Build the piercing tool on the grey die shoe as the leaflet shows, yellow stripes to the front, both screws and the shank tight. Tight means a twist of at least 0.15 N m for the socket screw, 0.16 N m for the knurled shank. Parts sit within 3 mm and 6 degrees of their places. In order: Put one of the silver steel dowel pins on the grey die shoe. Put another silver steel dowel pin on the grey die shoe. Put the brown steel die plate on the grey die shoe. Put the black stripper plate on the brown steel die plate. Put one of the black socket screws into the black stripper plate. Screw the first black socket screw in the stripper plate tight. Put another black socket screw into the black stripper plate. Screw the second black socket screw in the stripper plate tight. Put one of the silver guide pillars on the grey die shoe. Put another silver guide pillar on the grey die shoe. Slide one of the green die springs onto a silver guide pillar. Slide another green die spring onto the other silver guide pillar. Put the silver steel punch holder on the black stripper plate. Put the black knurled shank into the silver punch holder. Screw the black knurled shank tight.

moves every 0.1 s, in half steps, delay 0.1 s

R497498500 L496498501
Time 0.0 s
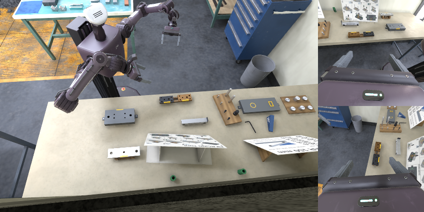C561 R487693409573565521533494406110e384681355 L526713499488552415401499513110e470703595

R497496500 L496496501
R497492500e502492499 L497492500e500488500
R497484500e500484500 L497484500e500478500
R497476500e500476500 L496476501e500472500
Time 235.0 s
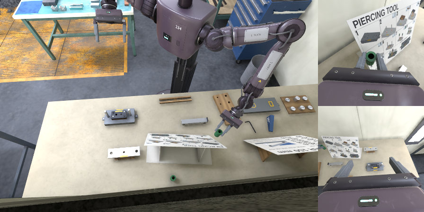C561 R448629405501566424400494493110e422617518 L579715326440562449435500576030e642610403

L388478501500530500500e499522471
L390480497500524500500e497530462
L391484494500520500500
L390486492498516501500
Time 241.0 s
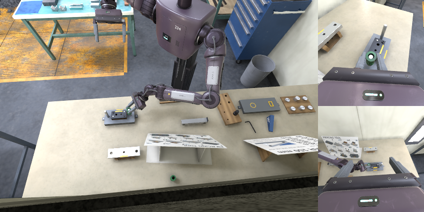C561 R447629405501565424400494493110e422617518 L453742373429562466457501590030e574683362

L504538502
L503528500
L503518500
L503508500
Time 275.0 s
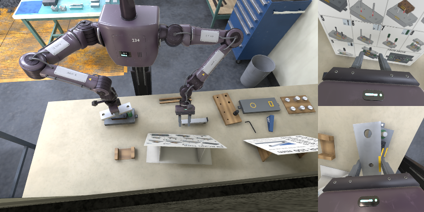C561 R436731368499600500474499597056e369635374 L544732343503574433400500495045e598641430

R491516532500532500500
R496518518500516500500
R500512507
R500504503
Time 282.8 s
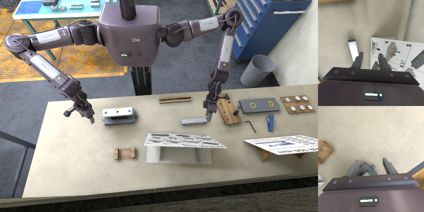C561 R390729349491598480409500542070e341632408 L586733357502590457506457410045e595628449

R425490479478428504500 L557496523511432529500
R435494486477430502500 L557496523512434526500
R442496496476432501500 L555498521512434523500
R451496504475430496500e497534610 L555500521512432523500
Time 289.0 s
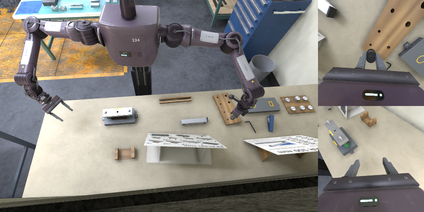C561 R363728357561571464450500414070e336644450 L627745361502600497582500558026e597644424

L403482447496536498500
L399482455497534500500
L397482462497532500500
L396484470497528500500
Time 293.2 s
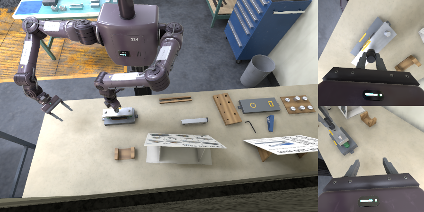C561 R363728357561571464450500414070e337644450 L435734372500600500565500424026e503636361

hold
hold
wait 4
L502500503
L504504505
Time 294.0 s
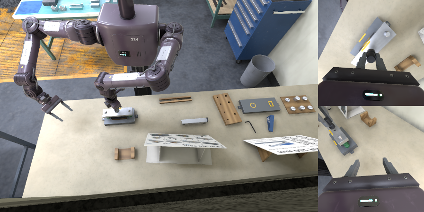C561 R363728357561571464450500414070e337644450 L435734372500600500565500424026e503636361

L502508506502500499500
L501506504
L501506502
L501506502
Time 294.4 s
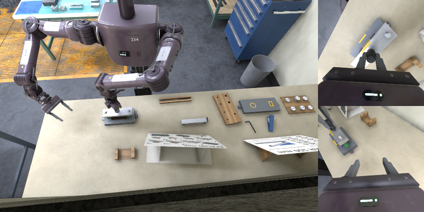C561 R363728357561571464450500414070e337644450 L435736372500600500565500424026e502638361

L502504503
hold
hold
hold
L502500503500508500500
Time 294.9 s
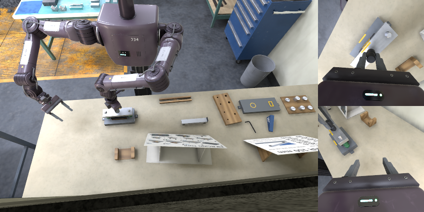C561 R363728357561571464450500414070e337644450 L435736372500600500565500424026e502638361

L502500503500544500500
L502500503500586500500e485474506
L502500503500604500500
L502500503500606500500e484462509
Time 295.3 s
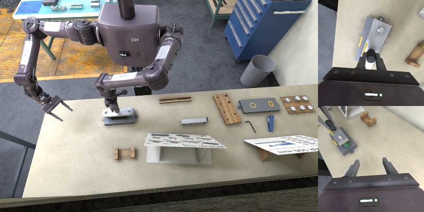C561 R363728357561571465450500414070e337645450 L435736372500600500517500401026e500633362

L502500503500606500500
L502500503500606500500
L502500503500608500500
L502500503500608500500e484484509
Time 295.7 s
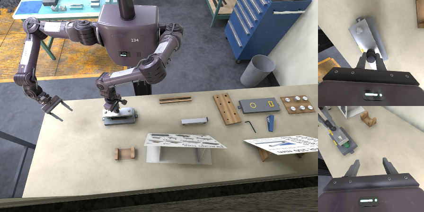C561 R363728357561571464450500414070e337645450 L435736372500600500440500420026e497625364

L502500503500606500500e496502501
L502500503500606500500e496504501
L502500503500606500500e494502502
L502500503500608500500e496506501
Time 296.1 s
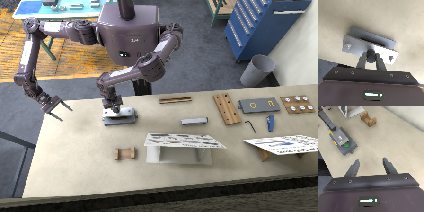C561 R363728357561571464450500414070e337645450 L435736372500600500401500489026e497625364

L502500503500608500500e499510498
L502500503502606499500e496504501
L502500503502606499500e496504501
L504500505500606500500e496506501
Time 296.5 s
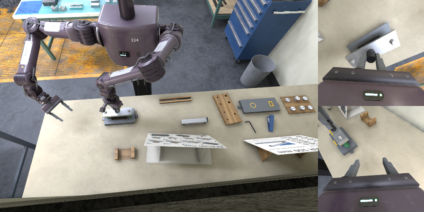C561 R363728357561571464450500414070e337645450 L435736372500600500431500572026e497625364

L505500504500606500500e492500503
L504500502500608500500e494502502
L504500502500608500500e494504502
L504500502500606500500e494502502
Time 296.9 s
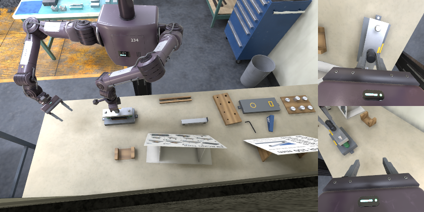C561 R363728357561571464450500414070e337645450 L435736372500600500495500600026e497625364

L504500502500606500500e497506500
L504500502500606500500e494502502
L504500502500606500500e492502503
L504500502500608500500e497508500
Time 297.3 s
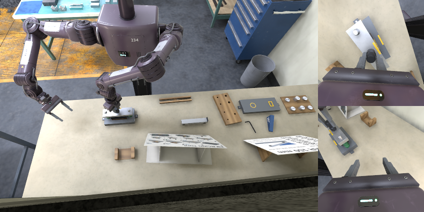C561 R363728357561571464450500414070e337645450 L435736372500600500569500572026e497625364

L504500502500608500500
L504502502500598500510
L504502502500562500500
hold
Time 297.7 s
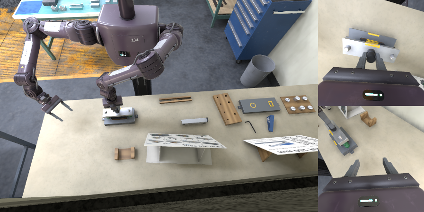C561 R363728357561571464450500414070e337645450 L435737372500600500599500513026e495621366

hold
hold
hold
L500498503500492500500
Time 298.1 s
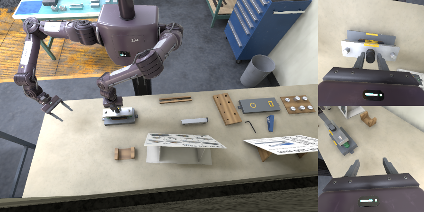C561 R363728357561571464450500414070e337645450 L435737372500600500599500513036e495621366

L500498503500454500500
L501498502498414501500
L503498500498396501500
L504498502500392500500
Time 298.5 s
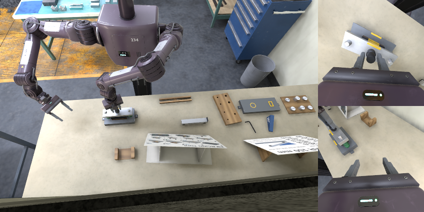C561 R363728357561571464450500414070e337645450 L435737372500600500579500562036e498627363

L502500503500392500500
L501500502500392500500
L501498502500392500500
L502498503500392500500
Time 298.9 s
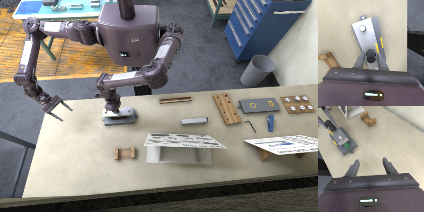C561 R363728357561571464450500414070e337645450 L435737372500600500497500600036e501635361

L502498503500392500500
L504500502500392500500
L504500502500390500500e499518498
L501498502499392498500e491502502
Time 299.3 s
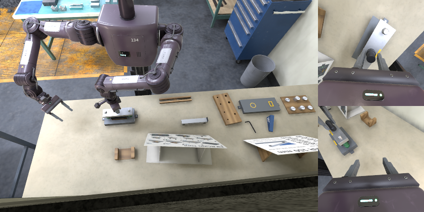C561 R363728357561571464450500414070e337645450 L435737372500600501424500565036e503642360

Re498500494 L501498502497392500500e487488502
Re501496494 L502498503498392501500e492486503
L502498503500392500500e494488499
L504500502500392500500e496500501
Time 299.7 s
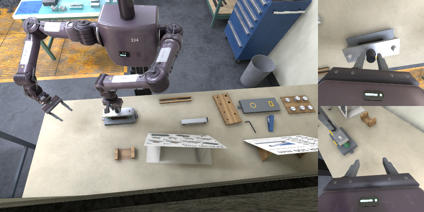C561 R363728357561571464450500414070e337645450 L435737372500600500400500499036e502639361

L501498502500392500500e496502501
L501498502500392500500e498506501
L501498502500392500500e496498501
L502498503500392500500e497504500
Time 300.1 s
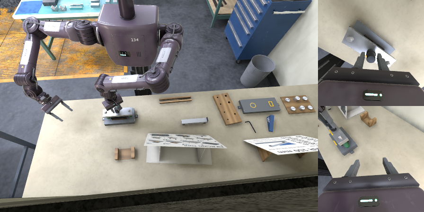C561 R363728357561571464450500414070e337644450 L435737372500600501433501426036e503639361

L502498503498392501500e502514499
L504500502500390500500e499510498
L504498502500392500500e494504499
L501498502500392500500e496502501
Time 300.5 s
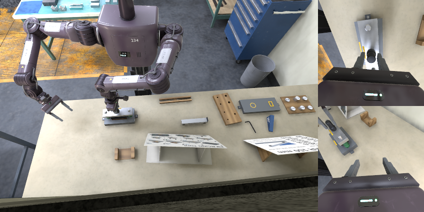C561 R363728357561571464450500414070e337645450 L435737372500600500519500402036e503641360

L502498503500392500500
L501498502500400500500e498512501
Re500494493 L501500502500438500500
L502500503500478500500e494498502
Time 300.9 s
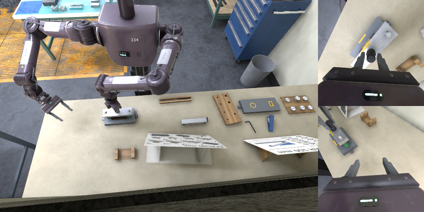C561 R363728357561571464450500414070e337644450 L435737372500600500571500429036e504643360

Re499502496
L503498500498500501463
L504500502
hold
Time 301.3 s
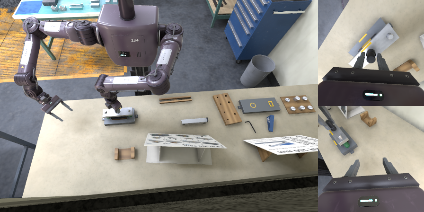C561 R363728357561571464450500414070e337644450 L435737372500600500571500430036e504643360

hold
hold
hold
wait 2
L502498503500546500500e488480501
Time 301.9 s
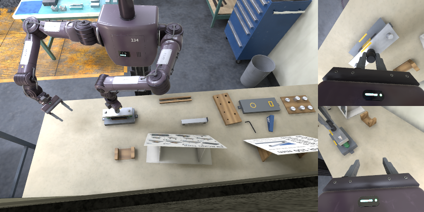C561 R363728357561571464450500414070e337644450 L435737372500600500568500427026e504643360

L502498503500590500500
L502498503500604500500
L502498503500604500500
L502498503500606500500e483464508
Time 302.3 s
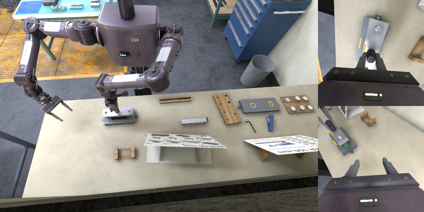C561 R363728357561571464450500414070e337644450 L435737372500600500505500400026e502637361

L502498503500606500500
L502498503500606500500
L502498503499606498500e475464513
L502498503499606498500
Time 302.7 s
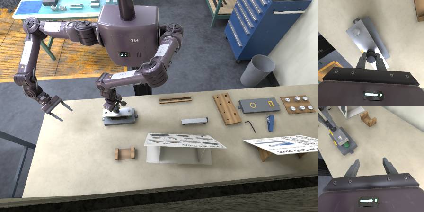C561 R363728357561571464450500414070e337645450 L435737372500600500432500427026e498628363

L502498503500606500500e481476511
L502498503500606500500e489494506
L502498503500606500500e494502502
L502498503502606499500e496504501
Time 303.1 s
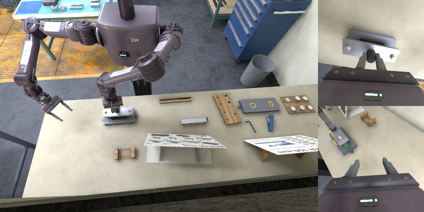C561 R363728357561571464450500414070e337644450 L435737372500600500400500509026e497625364

L502498503502604499500e496504501
L502498503500604500500e496504501
L502498503500606500500e494502502
L502498503500606500500e494504502
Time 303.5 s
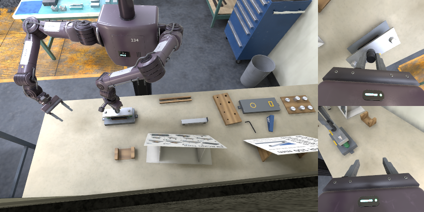C561 R363728357561571464450500414070e337644450 L435737372500600500430500572026e497625364

L504498502500606500500e496506501
L504498502500606500500e496504501
L504498502500606500500e494502502
L504498502500606500500e498500501
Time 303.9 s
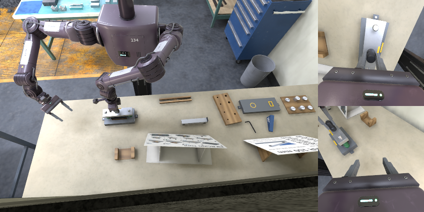C561 R363728357561571464450500414070e337644450 L435737372500600500503500600026e497625364

L504498502500606500500e500500500
L504498502500604500500e492500503
L504498502500604500500e494502502
L504498502500606500500e496506501
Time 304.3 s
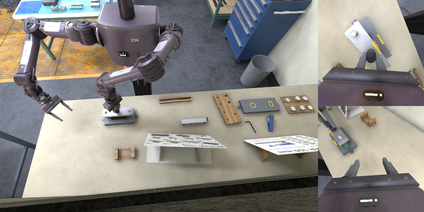C561 R363728357561571464450500414070e337644450 L435737372500600500574500567026e497625364

L504498502500600500510e494502502
L504498502500562500500
hold
hold
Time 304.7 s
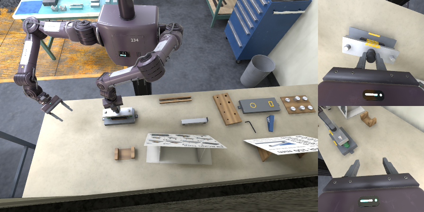C561 R363728357561571464450500414070e337644450 L435737372500600500597500525030e497624364

hold
hold
L500500503500492500500
L500500503500456500500
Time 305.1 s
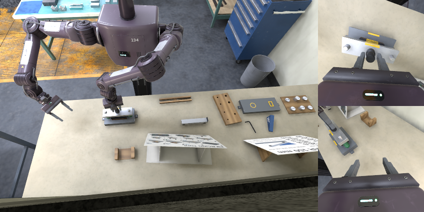C561 R363728357561571464450500414070e337644450 L435737372500600500595500532036e497625364

L501498502500416500500
L503498500498398501500
L504500502498394501500
L502498503500394500500
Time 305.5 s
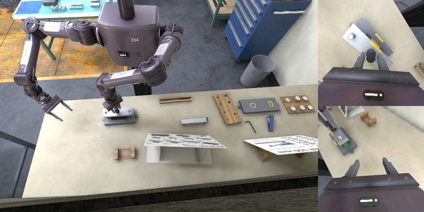C561 R363728357561571464450500414070e337644450 L435737372500600500545500589036e500632362

L501498502500396500500
L501500502500396500500
L502500503500394500500
L504498502500394500500e506524498
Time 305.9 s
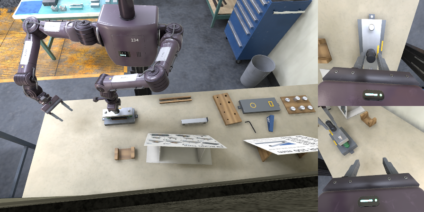C561 R363728357561571464450500414070e337644450 L435737372500600500467500595036e503640361

Re499504496 L504498502498396501500e498508501
L502498503499396498500e494506502
L501498502500394500500e493500500
L501500502500394500500e493502500
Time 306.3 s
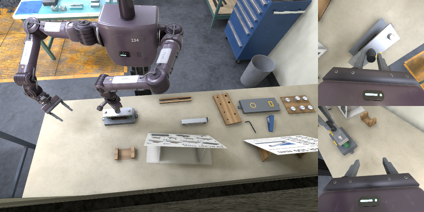C561 R363728357561571464449500414070e337645450 L435737372500600500414500551036e503641360

L502500503500394500500e496500501
L502498503500396500500e498502501
L504498502500396500500e494502499
L504500502500394500500e494496499
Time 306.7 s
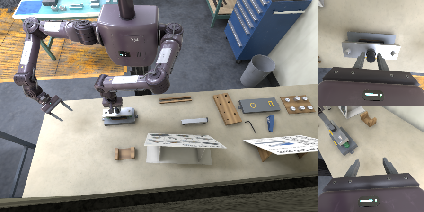C561 R363728357561571464450500414070e337645450 L435737372500600501404500473036e503641360

L501498502497394500500e497500502
L501498502500394500500e496500501
L502500503500394500500e496504501
L504500502500394500500e494502499
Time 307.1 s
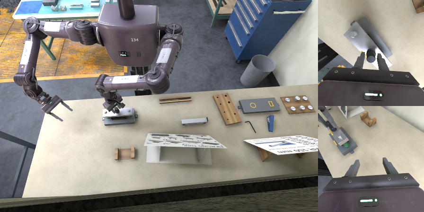C561 R363728357561571464450500414070e337645450 L435737372500600500462500408036e503641360

L502498503500396500500e496502501
L501496502500394500500e496500501
L502498503500394500500e496504501
L503500500500394500500e494502499
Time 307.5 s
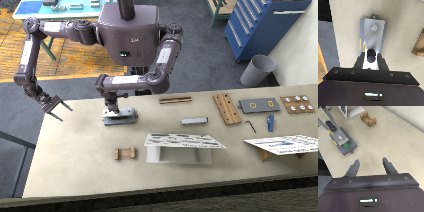C561 R363728357561571464450500414070e337645450 L435737372500600500531500405036e503642360

L503500500498402501500e494500499
L502498503498440501500
L502496503500480500500
hold
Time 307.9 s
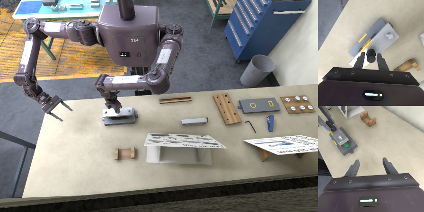C561 R363728357561571464450500414070e337645450 L435737372500600500571500429036e503642360

L501500502500500500463
hold
hold
hold
hold
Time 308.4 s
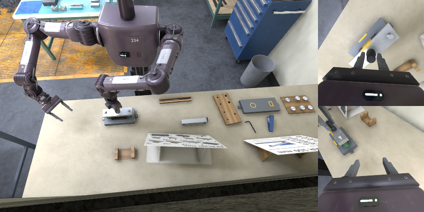C561 R363728357561571464450500414070e337645450 L435737372500600500571500429034e503642360

hold
hold
hold
L502498503500546500500
L502498503500590500500
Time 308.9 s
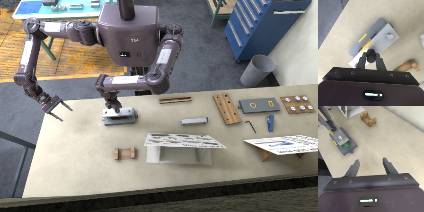C561 R363728357561571464450500414070e337645450 L435737372500600500568500426027e503641361

L502498503500604500500e488466504
Re500494493 L502498503500604500500
L502498503500606500500
L502498503500606500500
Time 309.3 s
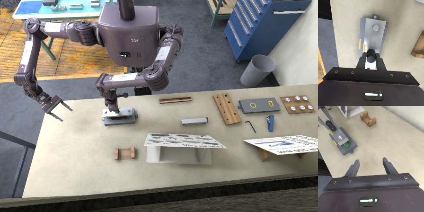C561 R363728357561571464450500414070e337645450 L435737372500600500495500400027e500633362

L502498503500606500500e483462510
L502498503500606500500
L502498503500606500500
L502498503500606500500e486488508
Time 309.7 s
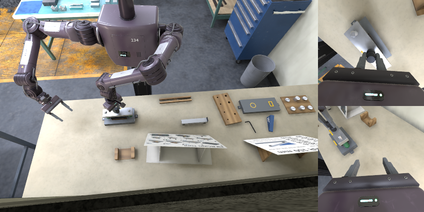C561 R363728357561571464450500414070e337644450 L435737372500600500424500435027e497626364

L502498503500606500500e496504501
L502498503500604500500e496504501
L502498503500604500500e494502502
L502498503500606500500e496506501
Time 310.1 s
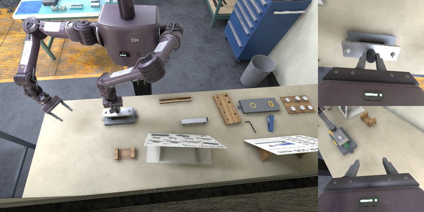C561 R363728357561571464450500414070e337644450 L435737372500600500400500509027e497625364

L502498503499606498500e494502502
L504498502500606500500e494504502
L504498502500606500500e497508500
L504498502500606500500e494504502
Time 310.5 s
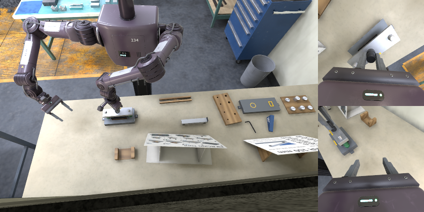C561 R363728357561571464450500414070e337644450 L435737372500600500438500578027e497626364

L504498502500606500500e492500503
L502498503500606500500e494500502
L502498503500604500500e492500503
L502498503500606500500e494504502
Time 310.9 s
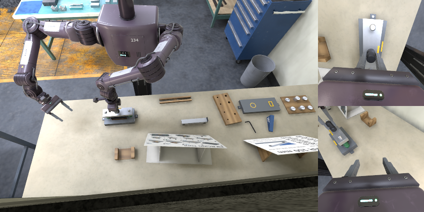C561 R363728357561571464450500414070e337644450 L435737372500600500513500599027e497625364

L502498503500606500500e496504501
L504498502500606500500e500500500
L502498503500606500500e500500500
L502498503500598500510
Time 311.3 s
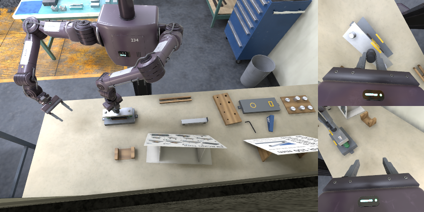C561 R363728357561571464450500414070e337645450 L435737372500600500581500559027e497626364

L502498503500560500509
L502498503500522500500
hold
L503498500
